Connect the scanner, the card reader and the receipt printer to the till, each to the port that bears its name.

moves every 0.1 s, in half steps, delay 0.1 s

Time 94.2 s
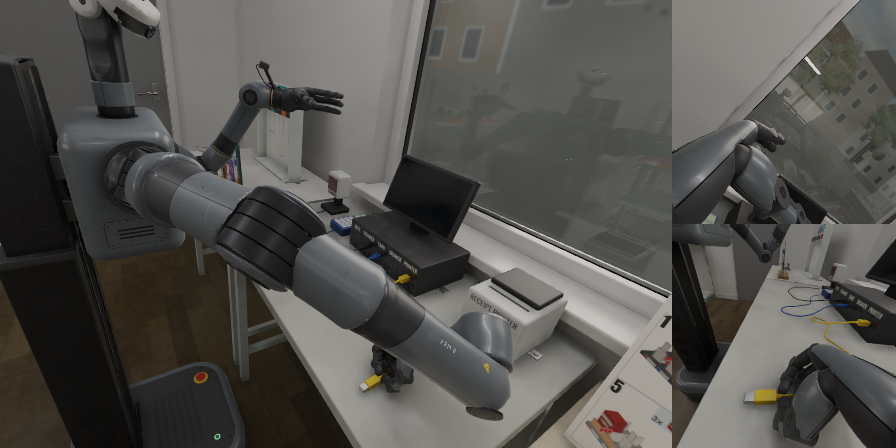C526 R531627353459590484480509598000t518534607i524552610m506544575r487540567e485541327 L494523499578508438438506422096t517513622i529394623m506393625r482393621e391594524

Rt501509496i499491494m500500497r500500497
Rt501511495i499489492
R500500500t501508497i499493495m500500497r500500497
Rt501504499i500496498m500500497r500500497
Rt501504499m500500497r500500497
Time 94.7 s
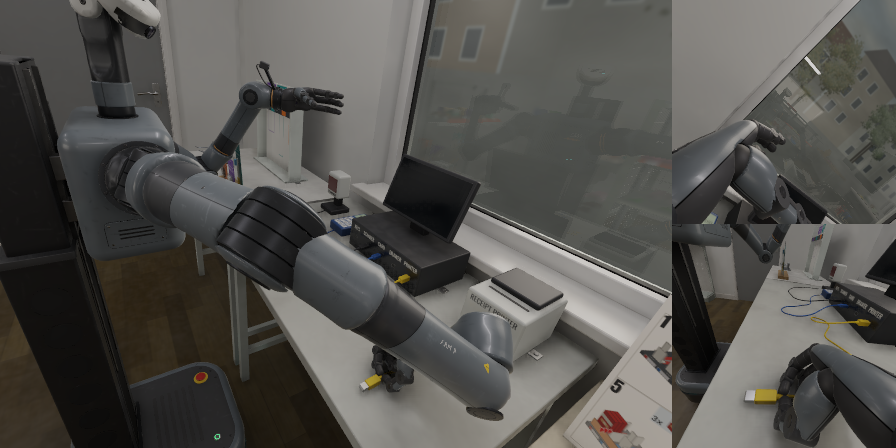C526 R531627353459590484480509598000t517535607i524550608m506544572r487540563e485541327 L495523499578508438438506422096t517513622i529394623m506393625r482393621e391594524

Rm500500497r500500497
Rm500500497r500501498
R502488499502494499500
R503466501503484501500
R508454503503468501500
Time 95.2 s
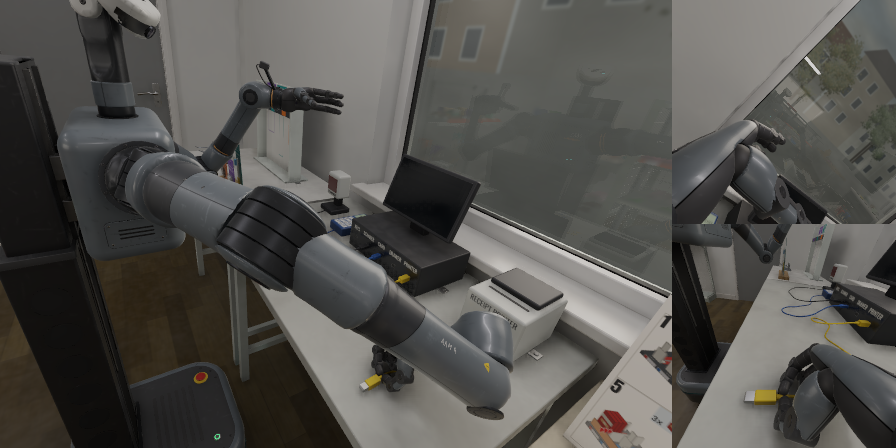C526 R531626353459590483478508597000t517534607i524550609m506544567r487541560e485541327 L495523499578508438438506422096t517513622i529394623m506393625r482393621e391594524

R512456507504448498500
R515466508504436498500r500501500
R516474510504430498500m500500501
R515482508504430498500r500500501
R517486507504428498500t501505498m500500502
